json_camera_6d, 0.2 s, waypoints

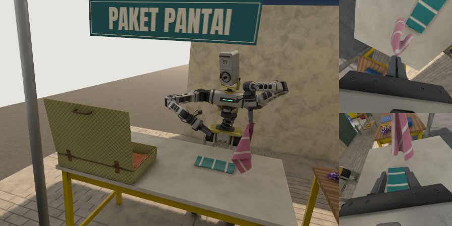R 266 131 1590, 81 59 -4, -24 26 -94, 49. L 500 46 1459, 9 99 14, 8 -15 99, 3. Base. Camera 808, 6 -96 -28
{"right": {"position": [0.266, 0.131, 1.590], "rotation": [0.539, -0.767, -0.349, -0.238, 0.260, -0.936], "gripper": 0.049}, "left": {"position": [0.500, 0.046, 1.459], "rotation": [-0.992, 0.081, 0.096, 0.083, -0.150, 0.985], "gripper": 0.003}, "base": [0.000, 0.000, 0.000]}

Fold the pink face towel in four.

{"right": {"position": [0.267, 0.132, 1.590], "rotation": [0.539, -0.767, -0.349, -0.238, 0.259, -0.936], "gripper": 0.049}, "left": {"position": [0.487, 0.002, 1.483], "rotation": [-0.937, 0.090, 0.337, 0.313, -0.210, 0.926], "gripper": 0.002}, "base": [0.000, 0.000, 0.000]}
